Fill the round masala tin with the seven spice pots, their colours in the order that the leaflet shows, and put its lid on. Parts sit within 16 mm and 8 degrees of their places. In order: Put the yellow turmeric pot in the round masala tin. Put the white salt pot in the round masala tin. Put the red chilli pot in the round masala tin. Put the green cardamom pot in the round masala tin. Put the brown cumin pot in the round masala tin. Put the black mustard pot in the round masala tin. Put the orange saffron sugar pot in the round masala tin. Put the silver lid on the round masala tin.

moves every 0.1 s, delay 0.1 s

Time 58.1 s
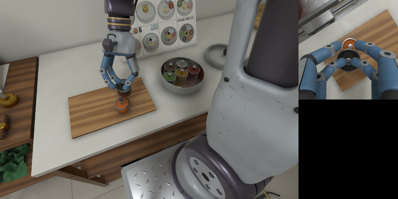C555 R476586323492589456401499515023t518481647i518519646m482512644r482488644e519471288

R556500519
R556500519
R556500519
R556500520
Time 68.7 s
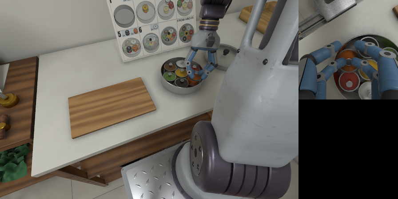C555 R542601346493589456401500515023t518481646i518519647m482513644r482488644e539476308

R500507500
hold
hold
Rm500487495r500513495
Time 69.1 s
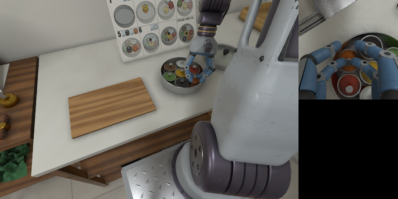C555 R542604346493590456401500515023t518481646i518519647m482513644r482488644e539478310

Rm500496498r500505498
Rm500501500r500499500
Rt500499500i500501500
Rt500498500i500502500r500499500
Rt500498500m500501500
Rt500496500i500504500m500503500r500497500
Rt500494500i500507500m500510501r500490501
Rt500493500i500508500m500512501r500486501
Rm500510502r500489502
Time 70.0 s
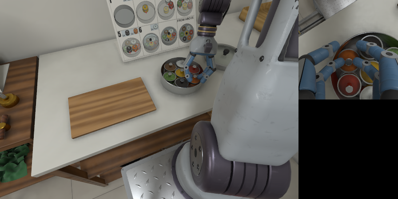C555 R542604346493590456401500515032t518476647i518524647m482518645r482483645e539478310

Ri500503500m500506501r500493501
Rm500503501
Rm500503501r500497501
Rr500496501
R500498500m500502500
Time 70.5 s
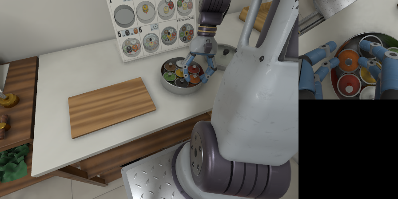C555 R542604346493590456401500515042t518471647i518529647m482528647r482473646e539478310

R500492500m500502500r500496501
R502485501r500496501
R507478506m500499500r500498500
R514474513501500500500m500499500r500501500
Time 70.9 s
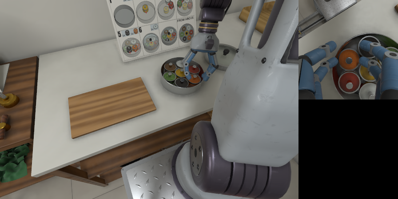C555 R542600346494590456401500515042t518471647i518529647m482530647r482470647e539477308

R526479524502500500500
R536487534503500499500
R543496540503500499500
R544499540503500499500
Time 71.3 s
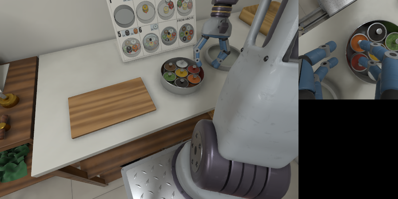C555 R554593356494591459401500515042t518471647i518529647m482529647r482471647e542477308

R544501540503500499500
R544501541504500499500
R544502541504500499500
R544503540504500499500
